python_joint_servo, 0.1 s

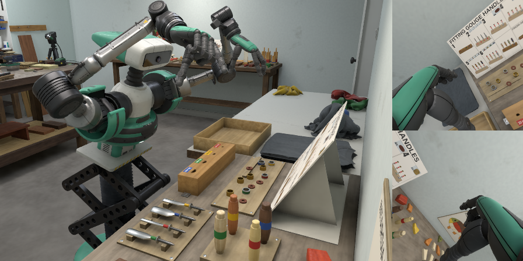R joints 153 58 -92 99 63 -93 20, 561 -347 400, 30 -54 -79, 95 6 31, 72, tips 15 -12 123, 15 105 124, 7 44 75, -10 40 66, -22 39 60. L joints 123 38 -54 99 78 -115 54, 501 143 337, 0 -1 -100, -100 0 0, 96, tips 15 12 123, 21 -106 124, 4 -106 125, -13 -107 122, -28 -104 102. Torso joints 136. Base. Camera 901 -1038 524, -43 84 -32, 89 45 0
right.servo_j([2.671, 1.019, -1.613, 1.734, 1.104, -1.619, 0.345])
right.gripper.move(0.072)
right.move_thumb(0.015, -0.012, 0.123)
right.move_index(0.015, 0.105, 0.124)
right.move_middle(0.007, 0.044, 0.075)
right.move_ring(-0.010, 0.040, 0.066)
right.move_little(-0.022, 0.039, 0.060)
left.servo_j([2.154, 0.664, -0.939, 1.733, 1.354, -2.009, 0.939])
left.gripper.move(0.096)
left.move_thumb(0.015, 0.012, 0.123)
left.move_index(0.021, -0.106, 0.124)
left.move_middle(0.004, -0.106, 0.125)
left.move_ring(-0.013, -0.107, 0.122)
left.move_little(-0.028, -0.104, 0.102)
torso.move(0.136)
base.move(0.000, 0.000, 0.000)

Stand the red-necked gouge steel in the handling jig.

right.servo_j([2.706, 1.020, -1.653, 1.678, 1.270, -1.696, 0.488])
right.move_index(0.015, 0.106, 0.124)
right.move_ring(-0.010, 0.040, 0.067)
right.move_little(-0.021, 0.039, 0.060)
left.servo_j([2.155, 0.663, -0.939, 1.731, 1.353, -2.008, 0.938])
